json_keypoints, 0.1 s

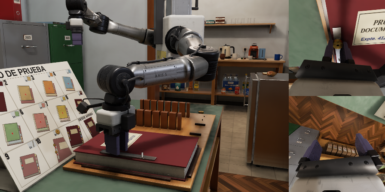R 508 102 330, 0 0 -100, 0 100 0, 94. L 382 763 71, 1 -1 -100, -69 -72 0, 22. Base. Camera 426 1434 340, -17 -97 -20, -99 17 0
{"right": {"points": [508.1, 101.8, 450.4, 508.2, 44.8, 330.4, 508.2, 158.8, 330.4]}, "left": {"points": [381.7, 763.2, 191.0, 367.7, 747.2, 71.0, 397.0, 777.8, 71.0]}, "base": [0.0, 0.0, 0.000]}

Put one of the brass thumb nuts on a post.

{"right": {"points": [507.7, 101.6, 450.3, 507.6, 44.6, 330.3, 507.7, 158.6, 330.3]}, "left": {"points": [380.6, 763.5, 191.0, 363.2, 743.9, 71.0, 399.4, 781.6, 71.0]}, "base": [-0.1, 0.0, 0.000]}
